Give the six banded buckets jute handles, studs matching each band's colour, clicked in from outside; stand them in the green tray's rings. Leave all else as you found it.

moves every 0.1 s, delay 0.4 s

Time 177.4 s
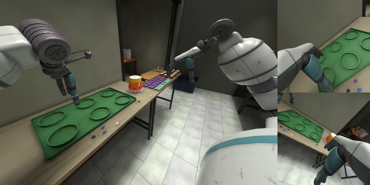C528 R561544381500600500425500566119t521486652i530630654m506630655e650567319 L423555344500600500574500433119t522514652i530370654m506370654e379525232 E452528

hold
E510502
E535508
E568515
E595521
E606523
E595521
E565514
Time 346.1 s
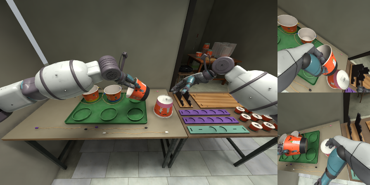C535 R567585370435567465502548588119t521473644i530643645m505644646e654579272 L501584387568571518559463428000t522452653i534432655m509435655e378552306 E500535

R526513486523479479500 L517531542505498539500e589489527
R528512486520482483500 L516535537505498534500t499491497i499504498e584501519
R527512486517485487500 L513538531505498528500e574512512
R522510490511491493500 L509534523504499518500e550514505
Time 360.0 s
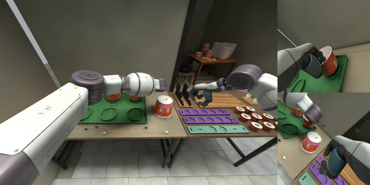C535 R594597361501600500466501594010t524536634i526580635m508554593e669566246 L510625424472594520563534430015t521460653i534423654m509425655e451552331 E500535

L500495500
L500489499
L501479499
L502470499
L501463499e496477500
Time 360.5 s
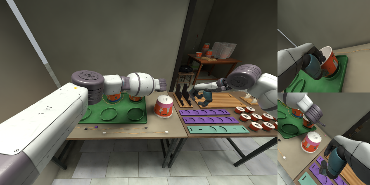C535 R594597361501600500466501594010t524536634i526580635m508554593e669566246 L510625424472594520563534430018t521462653i534423655m509423655e450551331 E500535

L500463499e496476500
L500468500e497481500
L500481500e499489500
L500490501e500495500
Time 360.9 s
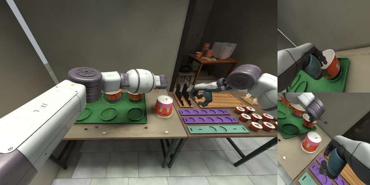C535 R594597361501600500466501594010t524536634i526580635m508554593e669566246 L511615423473594520563534430018t521462653i534423655m509423655e449545331 E500535

hold
hold
hold
Ri500500502
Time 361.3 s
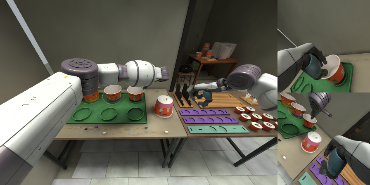C535 R594597361501600500466501594010t524536634i526580635m508554593e669566247 L511603423473594520563534430018t521462653i534423655m509422655e448539331 E500535

Rt501495507i499508511m500500510
Rt500481517i500526519m499508533
Rt500463519i505541517m499540555
Rt499458511i506538507m501569550
Rt500471504i504522500m502568529
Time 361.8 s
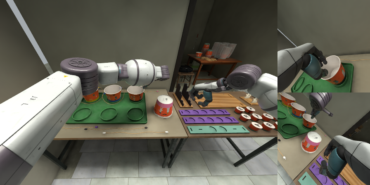C535 R594597361501600500466501594012t524536635i526582639m508554594e669566246 L511603423472594520563534430018t521462653i534423655m509422655e448539331 E500535

Rt498485499i504506499
Ri503502500
Rt498496499i503502499m500504499
Ri501503499
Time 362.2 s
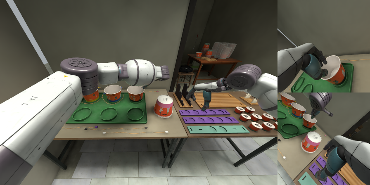C535 R594597361501600500466501594107t524493653i531626654m509614655e669566246 L511603423472594520563534430018t521462653i534423655m509422655e448539331 E500535

hold
hold
R495494499500496500500t500503501i500499500m500497500 L493500495499503499500
R488489499499492499500t500506502i500496500m500493501 L484499489498507498500
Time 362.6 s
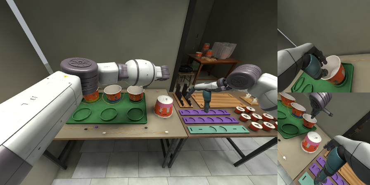C535 R594597361501600500466501594119t522487652i533627655m509630654e669566246 L511603423472594520563534430018t521462653i534423655m509422655e448539331 E500535

R473488498498486499500t500509501i500493499m500490500 L469497482497513497500e441489494
R458492497497480498500t500511501i501495499m500489500 L458497475496517496500e422486487
R446503495496477497500t500511500m500489500 L450497470495520495500e411488479
R440513495496476497500t499510500i500496499m500489500 L449497467494522495500e409492471
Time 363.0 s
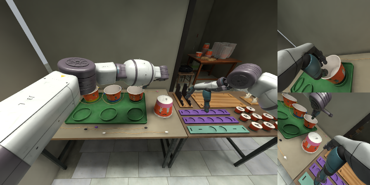C535 R591595360501600499461501592116t522488653i533621656m509627654e667566248 L508603421474594520560532427018t521462653i534423655m509422655e440538331 E500535

R438518495496475497500t500510499i500493499m500489500 L448496467493522496500e413492464
R438520494497475497500t500511500i500490500m500489500 L449496467492522496500e418493458
R437520494497475497500t500511500i500490500m500489500 L449496467492522496500e423497453
R438521494497475497500t500511500i500489500m500489500 L449497467492522497500e427500448
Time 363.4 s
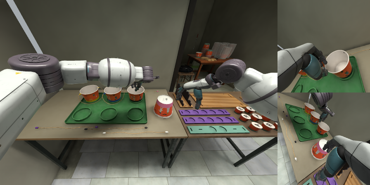C535 R571596358505600496434507575092t522502654i534616655m509614655e660574264 L490601409485597521539525411018t521462653i534423655m509422655e407533322 E500535

R441523494498475497500t500510500i500489500m500488500 L448496468492522497500e436499446
R446531494498475496500t500509500i500489500m500488500 L449496468492522498500e442499444
R455541495499476496500t500509500i500489500m500489500 L450497467492522499500e449500444
R463549496499477497500t500509500i500489500m500495500 L451497467492521499500e456500445
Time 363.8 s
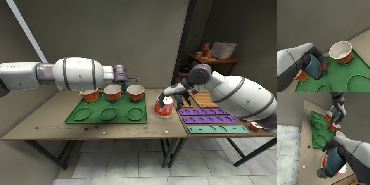C535 R545604356512599495412513545067t521515653i534603655m509600655e644583282 L469600395495599514509514401018t521462653i534423655m509422655e374531303 E500535

R470551496499481497500t500508500i500494500m500496500 L453495470494517499500
R474550497499486498500t500503500i500496500 L457497472495513499500
R481539497500493499500t500499500m500499500 L467498478
R488525499501497500500t500502499i500497499m500498499 L478498486498503500500
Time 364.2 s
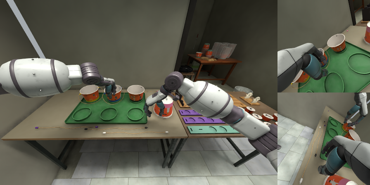C535 R525621354519598499402519511042t521526653i534590655m509587655e629592294 L448599381499600505478504403018t521462653i534423655m509422655e353531280 E500535

R495511500t500501500i500499500m501500500 L490499493
R500504500t500502500i500498500m500499500
Rt500505500i500498500m500498500
Rt500501500i500501500m500501500
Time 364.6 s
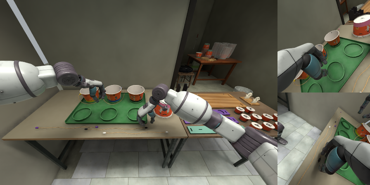C535 R517638353521598501402521497036t521528653i534585655m509585654e621599296 L434598371500600501466501406018t521461653i534423655m509422655e344534265 E500535

Ri500501500m500501500 L499500500
R499502500
R499506500
R498511499499501500500
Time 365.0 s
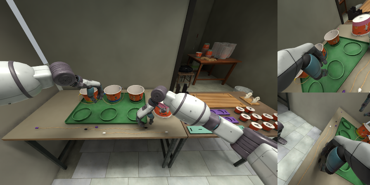C535 R516639353521598501402521497031t522533653i534584654m509584654e621600295 L433598371500600500466500406018t521461653i534423655m509422655e343534264 E500535

R497514499
R497512500
R498508500
R499504500
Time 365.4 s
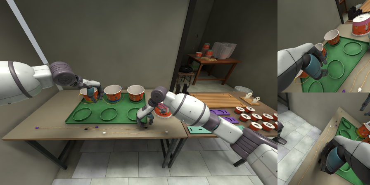C535 R516641353521598501402521498033t521531653i534585655m509585654e620601295 L433598371500600500466500406018t521461653i534423655m509422655e343534264 E500535

hold
hold
hold
R500501500
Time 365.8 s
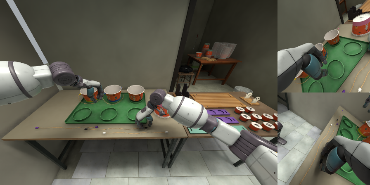C535 R515645352521598500402521498033t521531653i534585655m509585654e620603294 L433598371500600500466500406018t521461653i534423655m509422655e343534264 E500535

R500503500
R500505500
R500506500
R500506500
R500506500
R500506500
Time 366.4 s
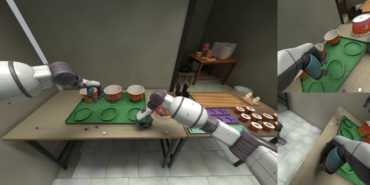C535 R515646352521598500402521498033t521531653i534585655m509585654e620603294 L433598371500600500466500406018t521461653i534423655m509422655e343534264 E500535

R501500500i500501500
Ri500502501
hold
R500500500
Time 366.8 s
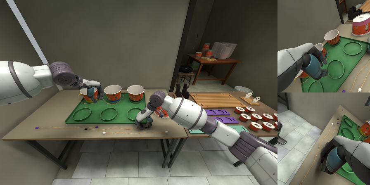C535 R515648353520598500402520498033t521531653i533584654m509585654e619604294 L433598371500600500466500406018t521461653i534423655m509422655e343534264 E500535

Ri500501500
hold
R501500500
R503500500
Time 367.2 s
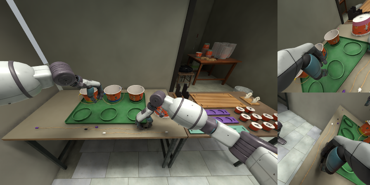C535 R515648352520598500402520498033t521531653i533585655m509585654e620604294 L433598371500600500466500406018t521461653i534423655m509422655e343534264 E500535

R507500500
R512500500
R518500500
R523500501
R528500501
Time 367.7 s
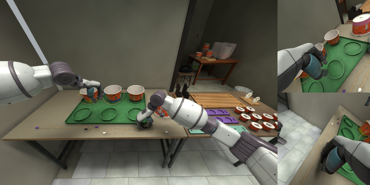C535 R516648352521598500402521498034t521531653i533585655m509585654e621604293 L433598371500600500466500406018t521461653i534423655m509422655e343534264 E500535

R532500501
R534500501
R534500501
R530500501500500499500
